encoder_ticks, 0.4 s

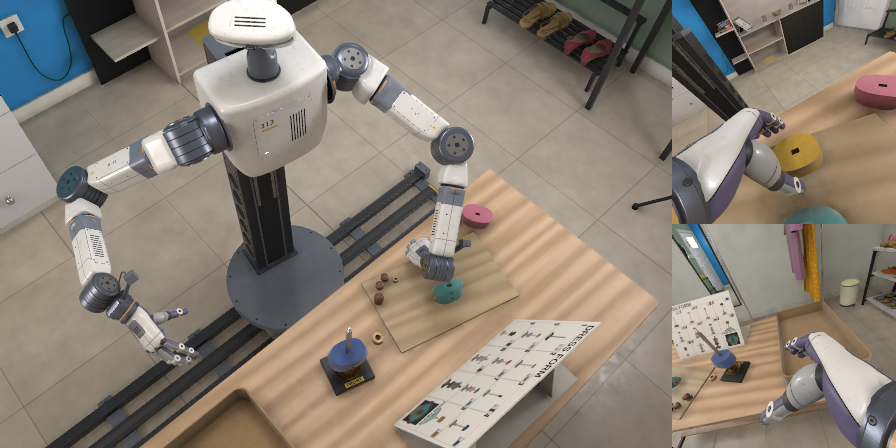R joints -45 48 47 112 106 -52 9, 381 -433 286, 20 74 -64, 97 -26 0, 96, tips 15 -12 123, 21 106 124, 4 106 125, -13 107 122, -28 104 102. L joints 64 29 -104 67 91 -97 -132, 443 281 54, 0 34 -94, 100 -1 0, 88, tips 15 5 124, 21 -98 126, 4 -99 125, -12 -99 122, -28 -99 105. Torso joints 760. Base. Camera 1061 -454 1673, -45 29 -84, 55 84 0
1534,2594,2579,3325,3254,1455,2148,96,15,-12,123,21,106,124,4,106,125,-13,107,122,-28,104,102,2781,2380,860,2814,3079,946,542,88,15,5,124,21,-98,126,4,-99,125,-12,-99,122,-28,-99,105,760,0,0,2048

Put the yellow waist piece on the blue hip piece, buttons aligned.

1534,2594,2579,3325,3254,1455,2148,96,15,-12,123,21,106,124,4,106,125,-13,107,122,-28,104,102,2762,2367,859,2780,3068,961,523,88,15,5,124,21,-98,126,4,-98,125,-12,-99,122,-28,-99,106,761,0,0,2048
